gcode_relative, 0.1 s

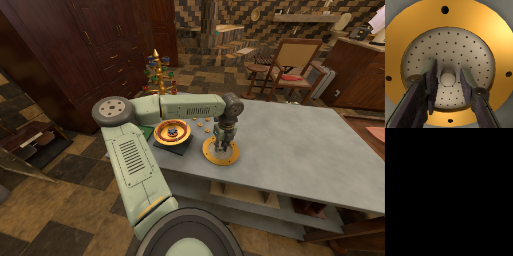R 614 -163 23, 0 0 -100, -29 96 0, 29. Base. Head -3 44. Camera 238 -4 526, 72 -4 -69, -5 -100 0

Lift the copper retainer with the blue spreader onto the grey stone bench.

G91 G1 X0.0 Y0.0 Z0.0 A0.0 B0.0 C0.0 S42.4
